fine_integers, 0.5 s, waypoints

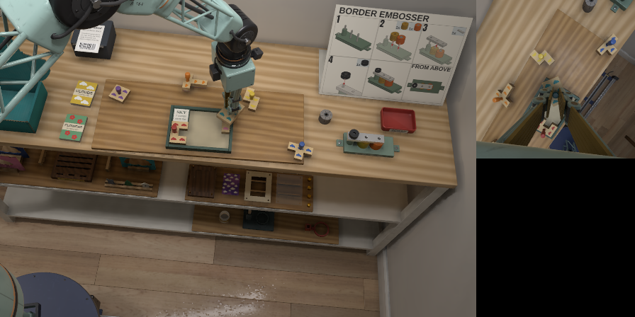R 473 -780 130, 1 -2 -100, -98 -22 0, 15. Base. Camera -320 -619 1375, 44 -11 -89, -14 -99 5
47252,-78001,12965,24450,-19536,273,1491,0,0,0

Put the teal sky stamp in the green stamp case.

49173,-68365,10580,29054,-12188,-11,835,5,14,-1
